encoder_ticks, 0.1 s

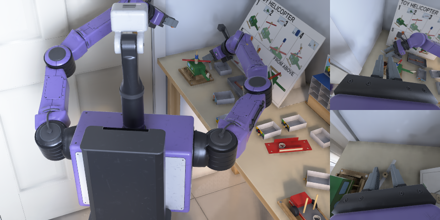R joints 96 31 81 44 114 61 -63, 770 -214 22, 51 55 -67, 73 -68 0, 34. L joints 112 13 89 57 99 56 -25, 690 -64 222, 51 -67 -54, -80 -60 0, 14. Torso joints 541. Base. Camera -968 -177 1074, 79 7 -61, 8 -100 0
3142,2403,2968,2550,3348,2740,1333,34,3317,2201,3063,2697,3175,2688,1769,14,541,0,0,2048

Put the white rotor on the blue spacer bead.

3142,2406,2967,2554,3347,2738,1336,0,3317,2201,3063,2697,3175,2688,1769,0,541,0,0,2048
